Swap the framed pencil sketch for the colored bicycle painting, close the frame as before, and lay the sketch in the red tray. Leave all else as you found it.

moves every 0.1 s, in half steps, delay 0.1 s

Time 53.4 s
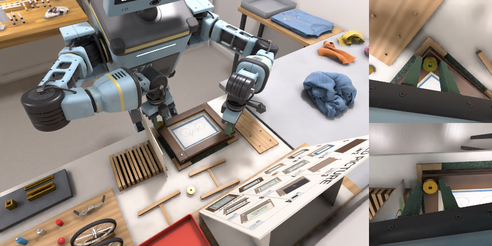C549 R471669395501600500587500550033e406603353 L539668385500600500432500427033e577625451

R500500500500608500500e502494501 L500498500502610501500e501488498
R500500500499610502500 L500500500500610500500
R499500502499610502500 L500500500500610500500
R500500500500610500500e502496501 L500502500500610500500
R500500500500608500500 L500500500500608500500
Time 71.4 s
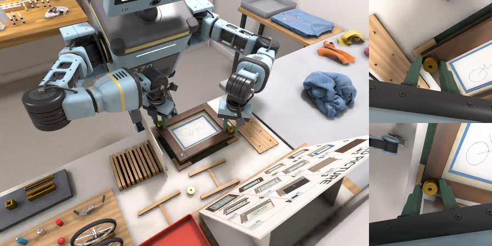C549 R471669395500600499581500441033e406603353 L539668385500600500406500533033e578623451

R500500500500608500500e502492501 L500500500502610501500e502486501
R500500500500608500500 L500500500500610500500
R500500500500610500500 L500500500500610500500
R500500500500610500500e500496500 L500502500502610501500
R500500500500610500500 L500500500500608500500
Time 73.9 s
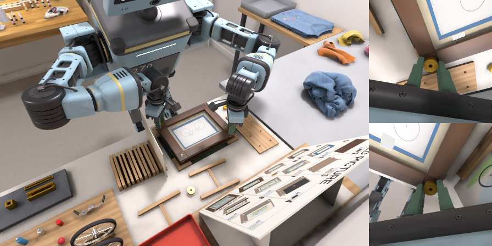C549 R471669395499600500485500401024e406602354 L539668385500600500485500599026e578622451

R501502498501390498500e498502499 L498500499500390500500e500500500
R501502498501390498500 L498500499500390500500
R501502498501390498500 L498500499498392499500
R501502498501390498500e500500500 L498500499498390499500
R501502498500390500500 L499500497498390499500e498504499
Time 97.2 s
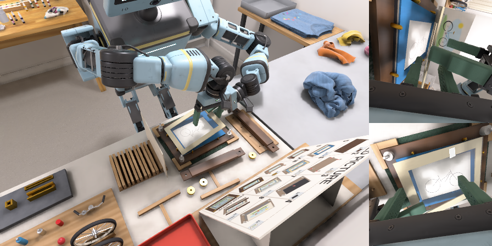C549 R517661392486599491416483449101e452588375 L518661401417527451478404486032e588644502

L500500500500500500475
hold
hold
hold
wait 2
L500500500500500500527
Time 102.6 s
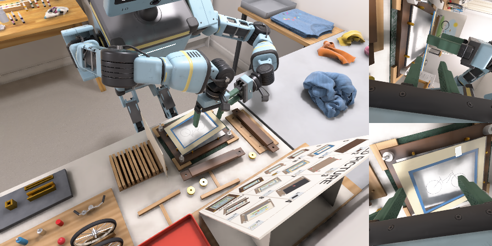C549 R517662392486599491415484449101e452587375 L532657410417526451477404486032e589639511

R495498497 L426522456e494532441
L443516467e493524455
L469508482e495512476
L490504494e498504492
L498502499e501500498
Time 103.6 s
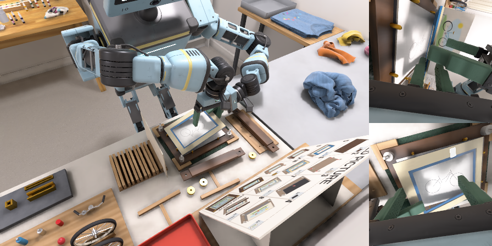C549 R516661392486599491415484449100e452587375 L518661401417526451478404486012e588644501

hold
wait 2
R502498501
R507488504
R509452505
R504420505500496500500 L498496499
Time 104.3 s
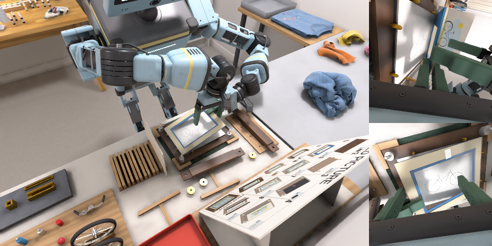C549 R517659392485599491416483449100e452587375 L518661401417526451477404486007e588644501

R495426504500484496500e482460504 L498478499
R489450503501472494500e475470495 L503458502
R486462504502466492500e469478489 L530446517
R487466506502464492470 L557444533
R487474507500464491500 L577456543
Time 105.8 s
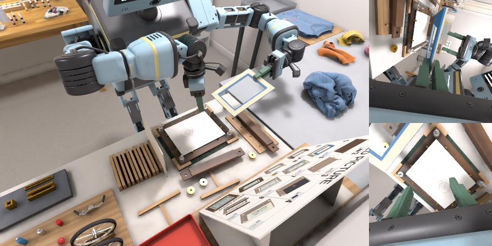C549 R511643398519598499501499400070e431583364 L570641432417527451477404486007e588620530

R492514509501456489500
R492514509501454489500e477524484
R491514511501454489500 L501502498
R490514513501454489500
R491514511502454488500 L500500500
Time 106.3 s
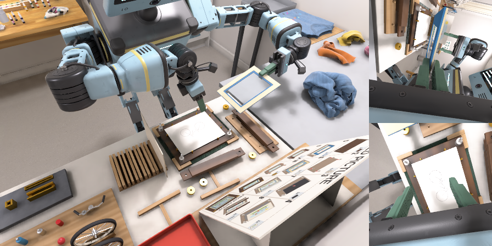C549 R508647401527596511544498410070e425591359 L574640434417527451477404486007e588619531

R490514510504454489500
R489514512501454489500
R489514512501456489500e486528492
R490514513501456489500e490528494
R489514512501454489500e488532493
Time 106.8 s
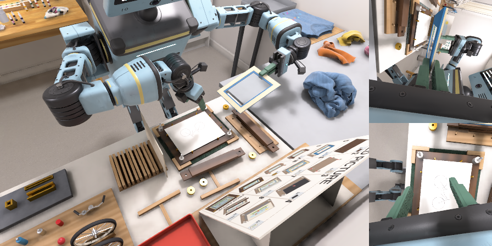C549 R505651404529592526578493437070e420601356 L574640434417527451477404486007e588619531

R489516512502454488500e491534495
R489516512502454488500e495532497
R490514510501454489500e495528497
R491514508501454489500
R491522508501458489500
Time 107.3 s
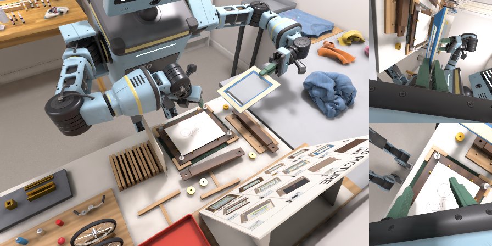C549 R502655408523588541597483481070e418611354 L574640434417527451477404486007e588619531

R491548508501470494500
R493570505502486497500
R496550502501496498500
R497518501
hold
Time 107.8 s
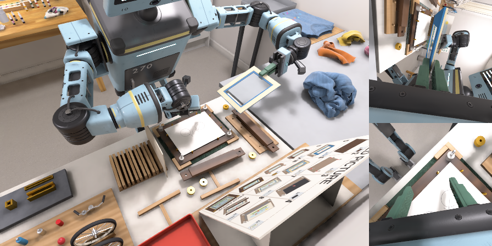C549 R501666409520587546598480495070e417620354 L574640434417527451477404486007e588619531

hold
Re498490499
Re503478499
Re503474499
hold
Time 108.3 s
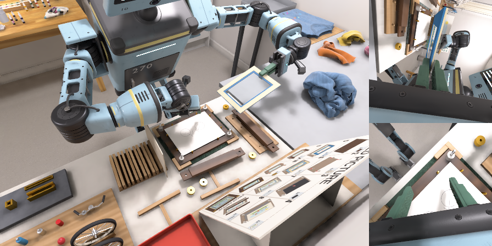C549 R500666409520587545598480494070e417618354 L574640434417527451477404486007e588619531

R500498500
hold
hold
R500504500
R503524502500498500500
R507544504
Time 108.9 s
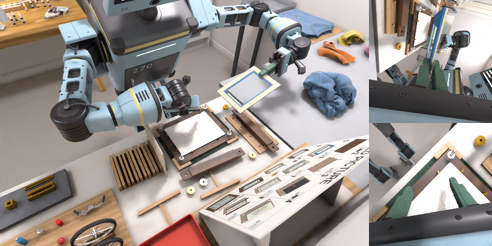C549 R501667409520587545598480495070e417616354 L574640434417527451477404486007e588619531

R506538501
R504520498498500499500
R503508495
R504502493
R505500491
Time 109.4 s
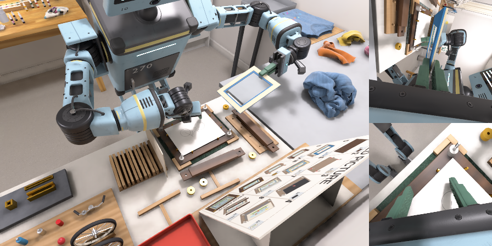C549 R502674409520587545598480495070e419621355 L574640434417527451477404486007e588619531

R507496492
R505486491e503486499
R505476491498502499500e499478497
R504476489491512495500
R506482485482524492500
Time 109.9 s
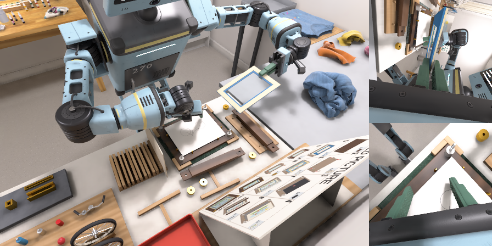C549 R503671408520587545598480494071e419619355 L574640434417527451477404486007e588619531

R504484484478530490500
R505484482478530490500
R504484481478530490500
R503482483478530490500
R503482483478532490500
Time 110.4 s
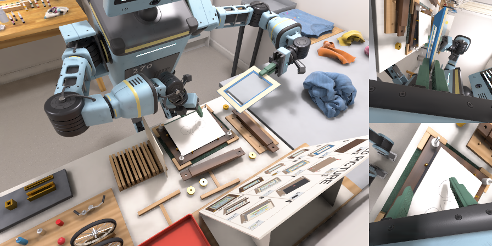C549 R503666405537591520591469472071e416610354 L574640434417527451477404486007e588619531

R503484483478532490500
R503484483480530491500
R503484483480530491500
R503484483478530490500
R503484483477530492500
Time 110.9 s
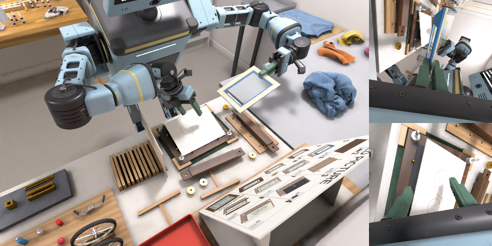C549 R503662403546588492577456454071e419604355 L574640434417527451477404486007e588619531

R502486485477532492500
R500486488478532490500
R499488490480530491500
R500490491482530492500e550484521
R501490489482530492500e551482524
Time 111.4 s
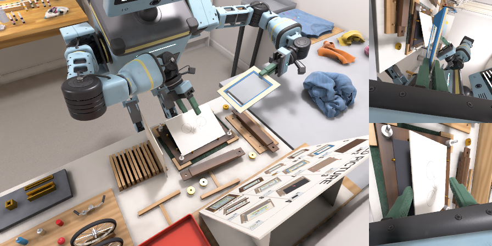C549 R503658399547580462557440444070e430599359 L574640434417527451477404486007e588619531

R501488487480530491500
R499488486479530493500
R498488487481528494500e546480528
R499494493489518496500e529484518
R501498498
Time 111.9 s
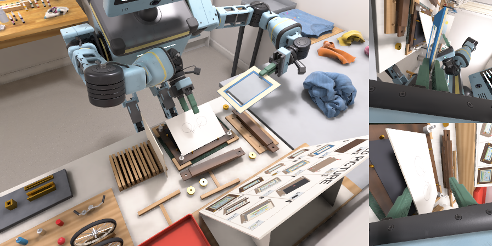C549 R503655396539567437536426443070e443595366 L574640434417527451477404486007e588619531

hold
R500500500500498500460
R499500502500498500460
R499500502500500500460
R500500500500500500460
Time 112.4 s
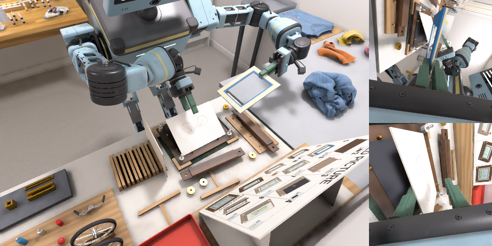C549 R503655396539567436535425443047e444594367 L574640434417527451477404486007e588619531

R501500498500500500460
hold
hold
hold
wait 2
R499460502e490444510
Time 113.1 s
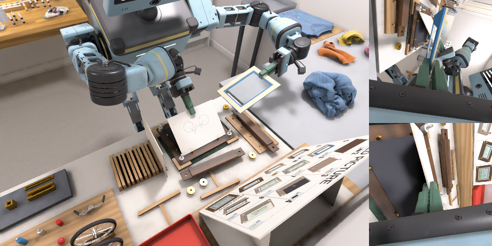C549 R503655396539567436535425443001e444594367 L574640434417527451477404486007e588619531

R500420496e474416513
R507412467500500500500e449436496
R511424432
R500438410498500499500
R484450403494500494500
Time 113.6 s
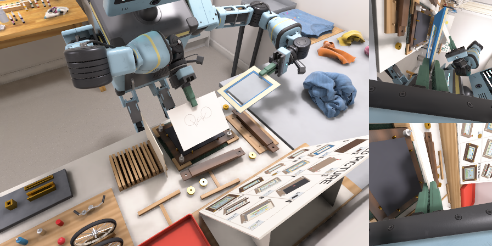C549 R505636386538567436535426443001e430580365 L574640434417527451477404486007e588619531

R467464401491500492500e405510469
R452476402488500493500
R444484404490500494500
R439486408491500495500
R435490412
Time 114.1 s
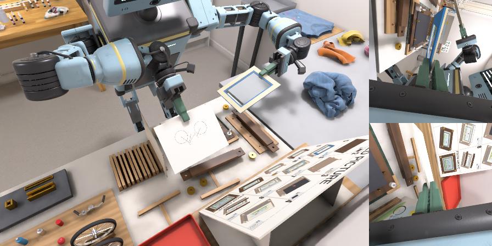C549 R496629361542560432531420449001e407583358 L574640434417527451477404486007e588619531

R431492415e391520505
R427494417e394520513
R425496418e398528518
R425496418e407528523
R428496416e416526526
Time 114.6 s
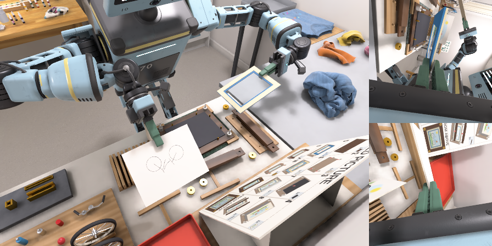C549 R477627337543558430531418451001e377590360 L574640434417527451477404486007e588619531

R440498411498500499500e439524523
R456502404
R480504397
R505506395
R528508398e551498476
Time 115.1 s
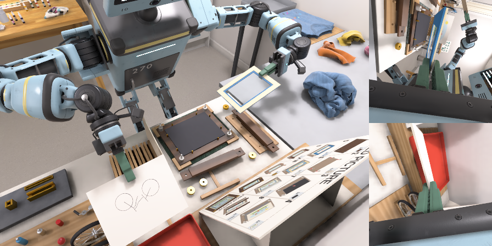C549 R464627311543557430530418451001e364596364 L574640434417527451477404486007e588619531

R543510400e567496471
R550512404e579496471
R551514405
R552510405
R548510412
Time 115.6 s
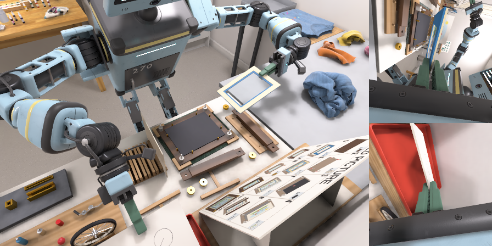C549 R476630280543558430531418451001e387597356 L574640434417527451477404486007e588619531

R532506447
R513502485
hold
hold
hold
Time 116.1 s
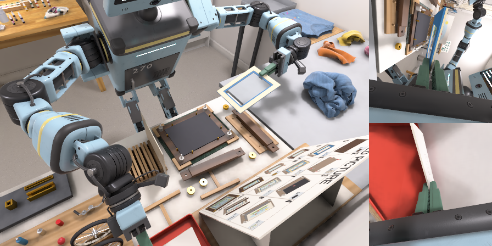C549 R481631271543557430531418451001e394598354 L574640434417527451477404486007e588619531

hold
R502500501
R502500501
hold
hold
R500526500
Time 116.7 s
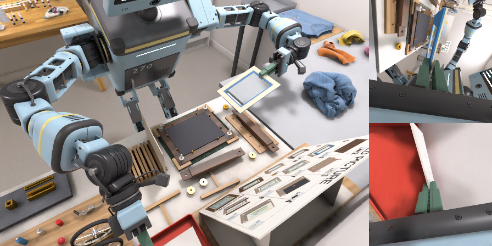C549 R482631271543557430531418451001e395598354 L574640434417527451477404486007e588619531

R500550500e499518497
R501544498e500510500
R502522501
R501510503
R500506500500500500540
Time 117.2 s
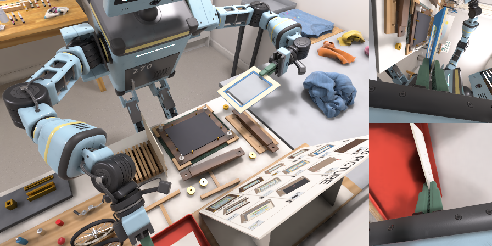C549 R482640271543557430530418451001e395601354 L574640434417527451477404486007e588619531

R498502499500500500540
R500500500500500500534
hold
hold
hold
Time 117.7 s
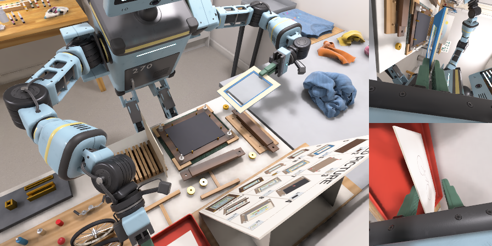C549 R482641271543557430530418451044e395601354 L574640434417527451477404486007e588619531

R499504502503500502500
R497524505517500510500
R495544509533500519500
R494552510540500523500
R496546511540500523500
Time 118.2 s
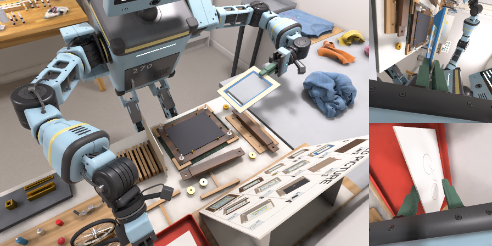C549 R481647272536572441538431439044e399602353 L574640434417527451477404486007e588619531

R497536510535500520500
R499528506528500516500
R498524503524500514500
R497514505516500509500
R495504509
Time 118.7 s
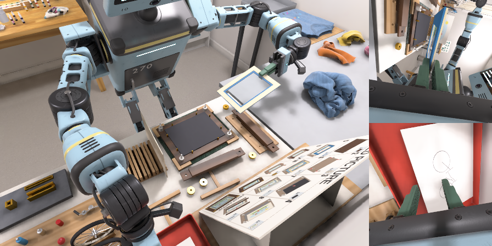C549 R480656274522591464547458423043e420606355 L574640434417527451477404486007e588619531

R493498508501500503500
R493500508
R495500509500500500500
R492498509
R491476511
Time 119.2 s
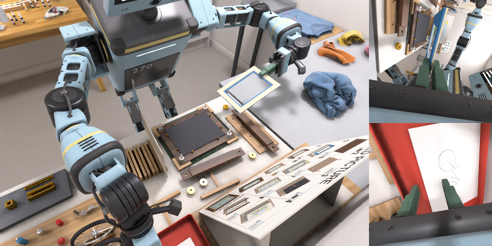C549 R479656276521591465548459422043e418606355 L574640434417527451477404486007e588619531

R492452509
R496456507e493472501
hold
hold
hold
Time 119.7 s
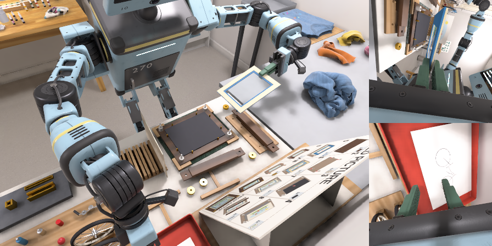C549 R477648278521591465548459422043e414600354 L574640434417527451477404486007e588618531

hold
R502498501
hold
R500496500
hold
hold
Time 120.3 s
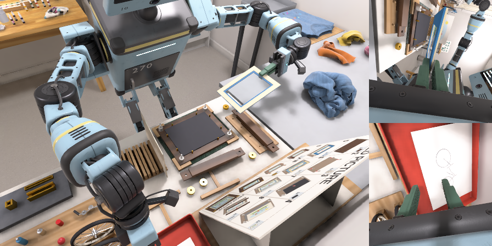C549 R478648278521591465548460422043e414601354 L574640434417527451477404486007e588619531

hold
R494472535505520498500
R488444574511540497482
R484438592514550496500e447444509
R487454596516552495500e459450511
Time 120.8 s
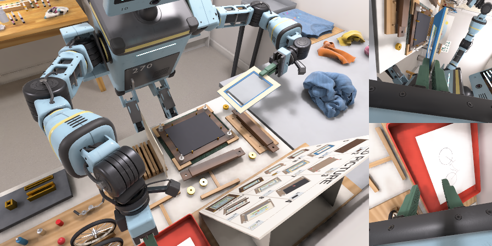C549 R476640288516593466531463413035e405592355 L574640434417527451477404486007e588619531

R490472595518552496500e465462513
R491486596518552496500e472474509
R492496599518554496500e477480508
R494496600516554495500e483482506
R493498602515554497500e484482507
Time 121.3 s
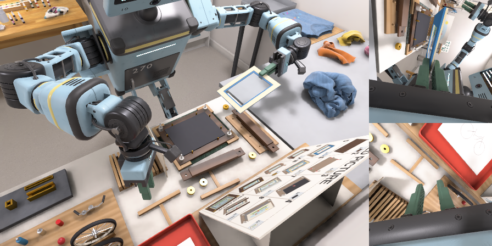C549 R472635315505597475482476405025e397585358 L574640434417527451477404486007e588619531

R493498602518554496500e486482508
R493498602518554496500e486482508
R495498603518554496500e490488506
R495498603518552496500e489486507
R496498601516552495500e491484508
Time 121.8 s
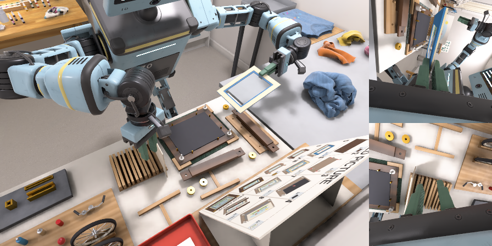C549 R470634342499599488437491423025e393580360 L574640434417527451477404486007e588619531

R496498601516554495500e489496503
R497498595516550495500e492508498
R497500558512532500500e495508497
R500500521504512500500
hold
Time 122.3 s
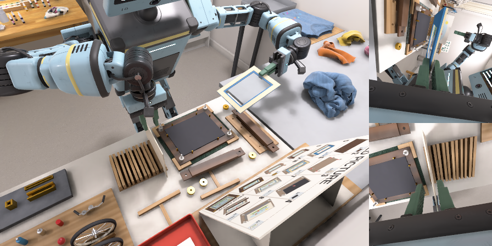C549 R469634364500600499412499453025e391580360 L574640434417527451477404486007e588619531

R500500500
hold
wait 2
R498502499
hold
hold
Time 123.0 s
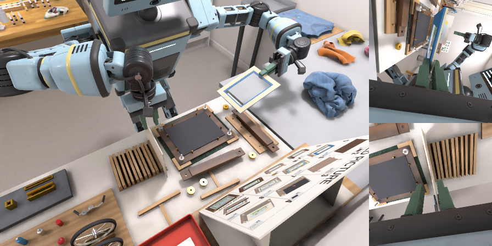C549 R468634364500600500412500453025e391580360 L574640434417527451477404486007e588619531

hold
R498538499500502500500
R494574499500504500500
R494566499
R498538499
R500518500
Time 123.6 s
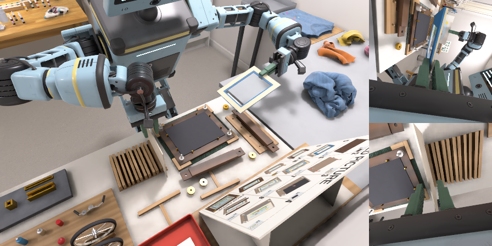C549 R468646363500600500411500454025e390586358 L574640434417527451477404486007e588619531

R500508500
R500502500
hold
R500500500500500500474
hold
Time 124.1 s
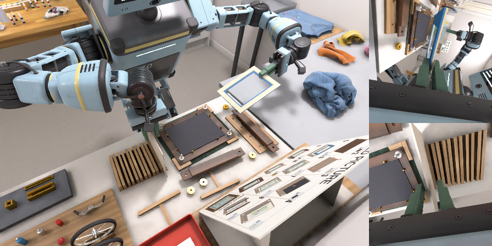C549 R468648363500600500411500454025e390587358 L574640434417527451477404486007e588619531

hold
hold
hold
hold
R497470501
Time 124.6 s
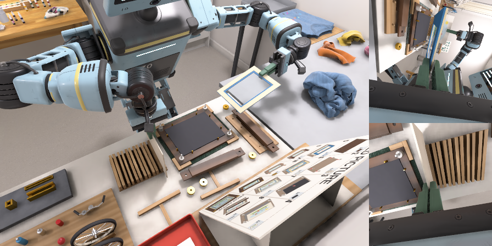C549 R468648363501600500411501454001e390587358 L574640434417527451477404486007e588619531

R499440502500498500500e500468512
R508428507502490501500
R516434516504480500500
R529462526508466498500
R537490532509452496500
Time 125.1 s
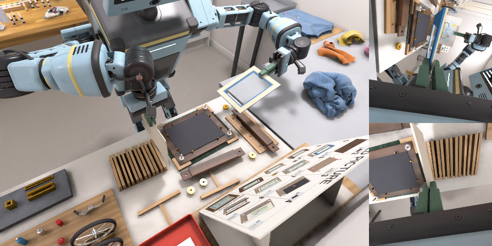C549 R470633366501600503417502445001e391581360 L574640434417527451477404486007e588619531

R540502534512446495500
R542502535512446495500e547508494
R541504537512446495500e549510495
R540502539512448495500e550512496
R540504539514448496500e552514497
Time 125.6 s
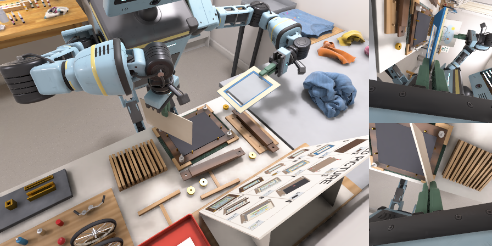C549 R481633376500599515455513412001e403584358 L574640434417527451477404486007e588619531

R541502537512446495500
R539504536512446495500
R539504536512446495500
R539504536512448495500
R538502535512448495500e560512511
